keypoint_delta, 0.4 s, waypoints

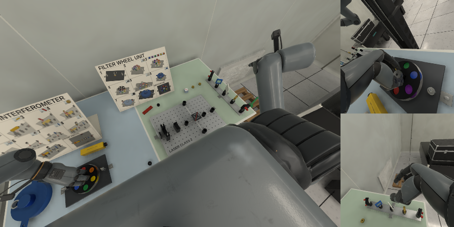R 414 355 481, -26 77 59, 92 1 39, 19, tips 17 22 123, 26 71 125, 6 44 75, -13 40 66. L -423 612 -3, 0 100 0, -98 0 18, 21, tips 17 -28 123, 25 -65 124, 6 -66 124, -13 -40 64. Base. Head -28 60. Camera 674, 0 87 49, 100 0 0

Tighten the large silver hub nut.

R501500500495500499503501502t500500500i500500500m500500500r500500500 L500500500524499516475500488t501486496i499508498m500507498r500500495
